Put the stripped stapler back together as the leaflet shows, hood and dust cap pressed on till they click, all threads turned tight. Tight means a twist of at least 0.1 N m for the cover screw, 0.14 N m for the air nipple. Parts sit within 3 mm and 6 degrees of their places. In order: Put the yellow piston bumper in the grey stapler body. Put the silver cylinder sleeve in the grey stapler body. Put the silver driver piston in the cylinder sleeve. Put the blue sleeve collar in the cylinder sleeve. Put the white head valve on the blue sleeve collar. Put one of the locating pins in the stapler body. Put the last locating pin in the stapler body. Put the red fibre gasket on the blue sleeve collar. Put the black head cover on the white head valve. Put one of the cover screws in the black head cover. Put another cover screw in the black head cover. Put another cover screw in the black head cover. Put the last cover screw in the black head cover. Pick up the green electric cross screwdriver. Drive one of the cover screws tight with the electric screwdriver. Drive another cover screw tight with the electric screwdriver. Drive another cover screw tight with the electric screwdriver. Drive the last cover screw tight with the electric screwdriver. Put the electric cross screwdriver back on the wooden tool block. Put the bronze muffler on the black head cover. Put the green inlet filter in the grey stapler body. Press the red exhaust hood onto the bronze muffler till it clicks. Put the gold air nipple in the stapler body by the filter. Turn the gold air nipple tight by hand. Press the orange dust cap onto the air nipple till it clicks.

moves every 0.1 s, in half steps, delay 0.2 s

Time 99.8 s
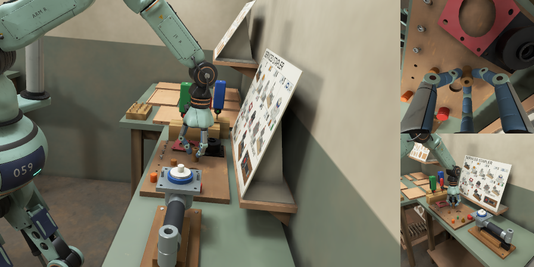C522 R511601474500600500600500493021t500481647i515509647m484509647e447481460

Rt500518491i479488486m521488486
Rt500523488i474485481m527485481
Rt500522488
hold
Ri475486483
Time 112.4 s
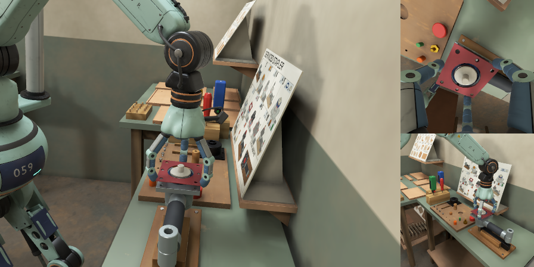C522 R501578396499600501493501400101t500444647i552530647m449530647e433469424

R500510500
R500508500
R500508500
R500508500
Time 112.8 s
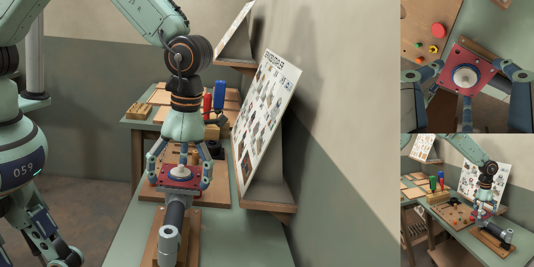C522 R501580396499600501493501400101t500444647i552530647m449530647e434470424

R500506500
R500504500m515497500
hold
R500500500
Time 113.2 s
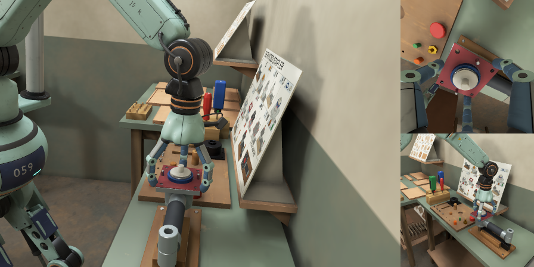C522 R501581396500600501493501400101t500444647i552530647m449530647e434470424

Rm514497500
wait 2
Rm515497500
hold
Ri490498500m510498500
Rt500501500i497499500m503499500
R500500500t500499500i501501500m499501500
Rt500496500i503502500m497502500
Rt500495500i503503500m496502500
Rm497502500
Rt500496500i501500500
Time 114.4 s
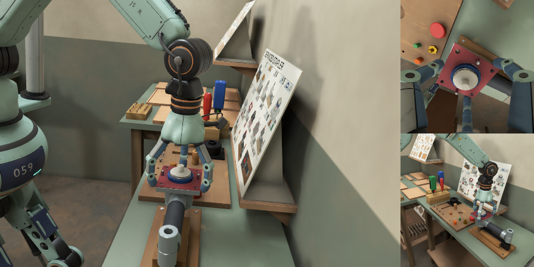C522 R501581396499600501493501400105t500442647i554531647m447531647e434470424

Rt500497500
hold
Rt500498500
Rt500499500
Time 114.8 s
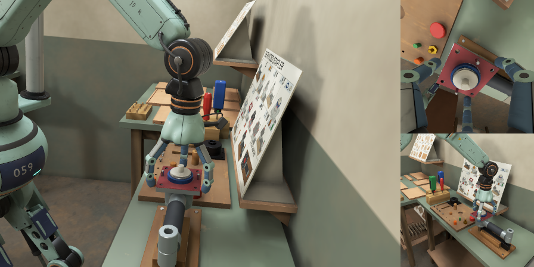C522 R501581396499600501493501400112t500437647i556532647m445532647e434470424

R500498500
R500494500
R500482500
R500470500
R499458499
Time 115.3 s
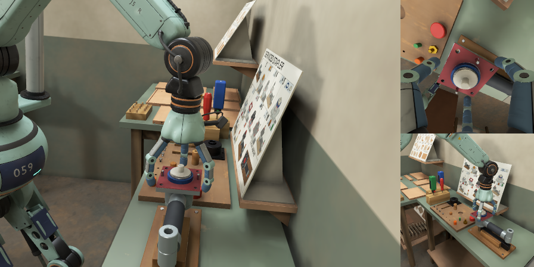C522 R501580396499600501493501400113t500436647i556532647m445532647e434470424

R501456504500498500500
R506466523500490500500
R510484544500480500500
R517498568500472500500
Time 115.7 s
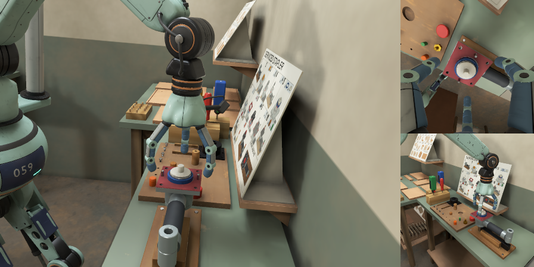C522 R502571396500600501494501400113t500436647i556532647m445532647e431467425

R521506581500466500500
R522510588500464500500
R522514588503464500500t500504500i496498500m503498500
R521516586503464500500m504497500
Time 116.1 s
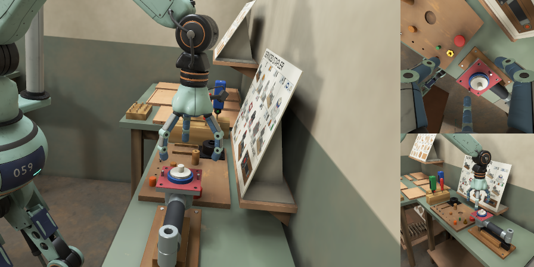C522 R506571412500600500517500401113t500436647i556532647m445532647e432465431

R522516585500466500500t500505500i496498500m504497500
R521516586500466500500t500508500i496498500m504498500
R521518584501464499500t500509500i490495500m509495500
R522520585501464499500t500507500i490494500m510494500
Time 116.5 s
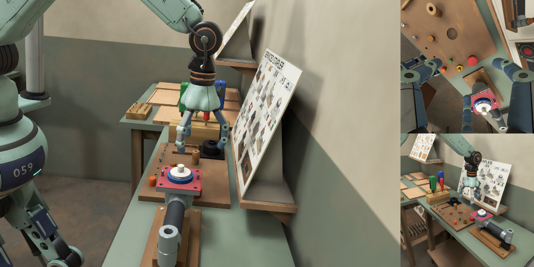C522 R510574431499600500543500410104t500441647i552530647m448530647e435467439

R521522586501464499500t500506500i496498500m504498500
R521522586500464500500t500505500i496497500m504498500
R521522584500466500500t500497500i496497500m504498500
R522524585503466500500t500502500i488493499m511493499
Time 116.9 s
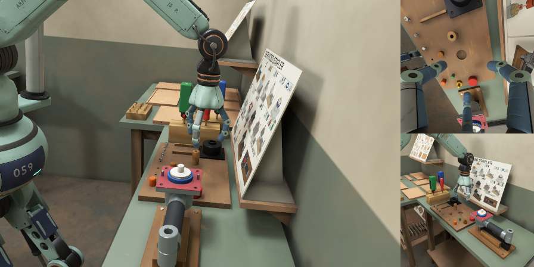C522 R515579450500600500566500425085t500450647i544525647m456525647e440471447

R522524585503464500500i498499500m502499500
R521526584501464499500t500509499i495498499m505497499
R521528584501464499500t500501500i505503500m496502500
R521530581500464500500t500499500i504502500
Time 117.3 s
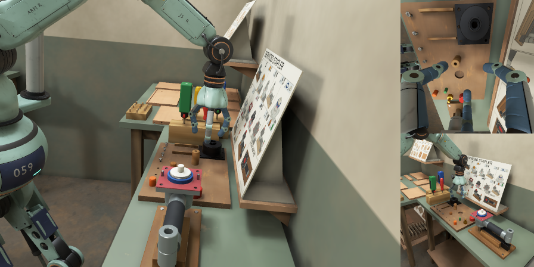C522 R520584469499600500584501446073t500452647i537521646m463522646e445477456

R519532576500466500500
R515532561501472499500
R510528538501480499500
R504516518
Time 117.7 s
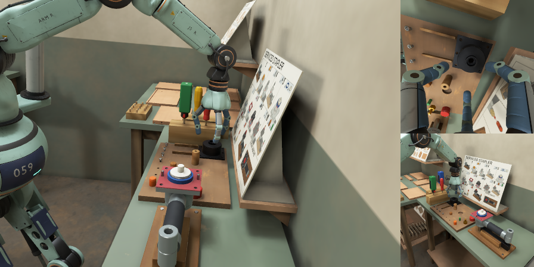C522 R524591487499600500595501469077t500453647i540523646m460523646e450486465

hold
hold
hold
hold
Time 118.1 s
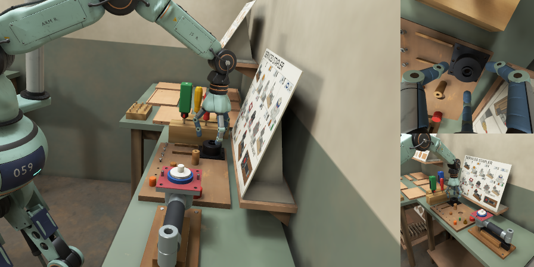C522 R525594490499600500597501476077t500453647i541523646m460523646e452490468

R500508500
R500516500
R500524500
R500528500
R500524500
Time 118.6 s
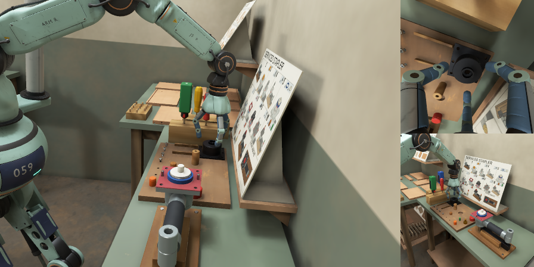C522 R525595490499600500597501475077t500453647i541523646m460523646e452491468

R500518500
R500514500
R500508500
R500504500
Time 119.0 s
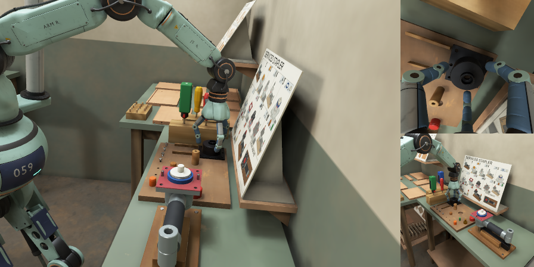C522 R525601490499600500597501475077t500453647i541523646m460523646e453494468

Rt500505500i496498500m504498500
hold
Rt500505500i496498500m504498500
Rt500505500i496498500m504498500
